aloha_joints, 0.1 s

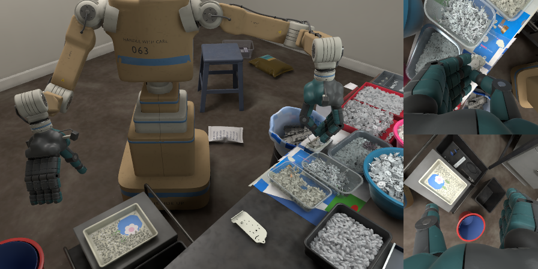R joints 37 27 97 38 -101 31, 647 -250 690, 34 22 -91, 92 -25 29, 156, tips 0 -96 181, 43 93 184, 14 93 184, -14 93 184, -43 93 184. L joints 25 79 91 73 -95 82, 533 594 802, 21 10 -97, -24 -96 -15, 0, tips 0 9 177, 43 -9 182, 14 -9 182, -14 -9 182, -43 -9 182. Torso joints 289. Camera 1357 188 1457, -78 1 -63, 1 100 0
[0.433, 1.382, 1.584, 1.267, -1.652, 1.427, 0.00, 0.000, 0.009, 0.177, 0.043, -0.009, 0.182, 0.014, -0.009, 0.182, -0.014, -0.009, 0.182, -0.043, -0.009, 0.182, 0.653, 0.469, 1.695, 0.668, -1.755, 0.545, 1.00, 0.000, -0.096, 0.181, 0.043, 0.093, 0.184, 0.014, 0.093, 0.184, -0.014, 0.093, 0.184, -0.043, 0.093, 0.184, 0.289]

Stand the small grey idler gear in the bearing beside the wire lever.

[0.440, 1.371, 1.596, 1.256, -1.663, 1.439, 0.00, 0.000, 0.008, 0.177, 0.043, -0.008, 0.182, 0.014, -0.008, 0.182, -0.014, -0.008, 0.182, -0.043, -0.008, 0.182, 0.653, 0.469, 1.695, 0.668, -1.755, 0.545, 1.00, 0.000, -0.096, 0.181, 0.043, 0.093, 0.184, 0.014, 0.093, 0.184, -0.014, 0.093, 0.184, -0.043, 0.093, 0.184, 0.289]
